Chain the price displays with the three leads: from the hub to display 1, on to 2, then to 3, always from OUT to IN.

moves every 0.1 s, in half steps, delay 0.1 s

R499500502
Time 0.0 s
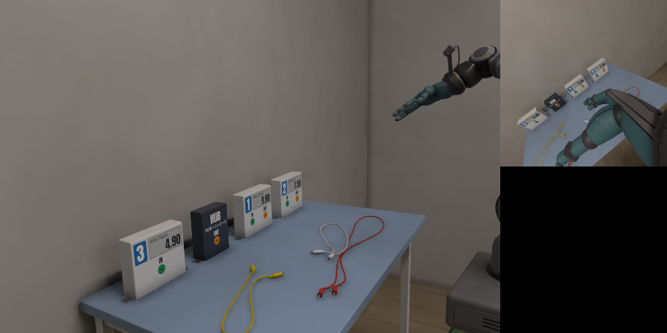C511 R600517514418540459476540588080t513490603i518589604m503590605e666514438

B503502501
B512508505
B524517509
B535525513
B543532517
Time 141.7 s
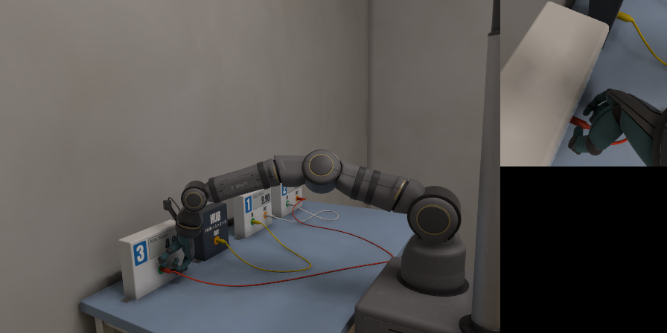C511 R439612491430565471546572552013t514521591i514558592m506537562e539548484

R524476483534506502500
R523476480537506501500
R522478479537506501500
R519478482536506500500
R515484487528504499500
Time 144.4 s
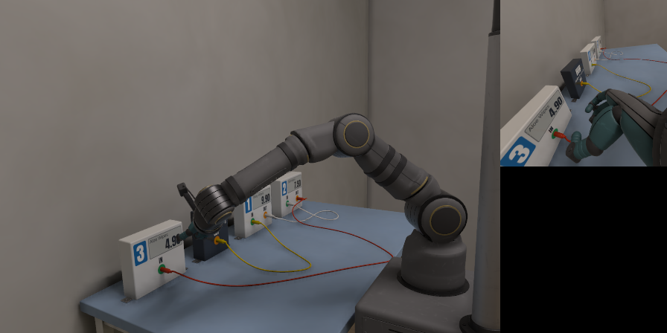C511 R456587478427560533554521581025t513513591i513566591m505537562e547527459

hold
hold
hold
R500500503
hold
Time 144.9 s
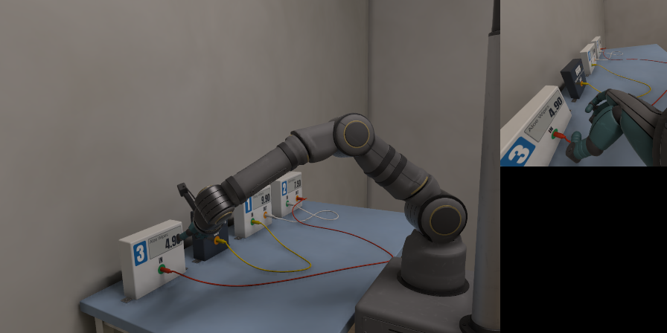C511 R456587478427560533554521581025t513513591i513566591m505537562e547527459

hold
hold
hold
hold
hold
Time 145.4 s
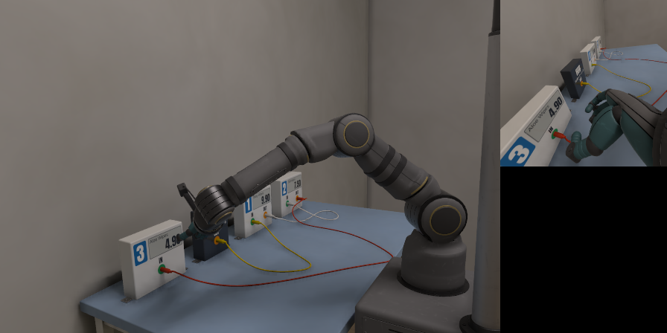C511 R456587479427560533554521581025t513513591i513566591m505537562e547527459

done
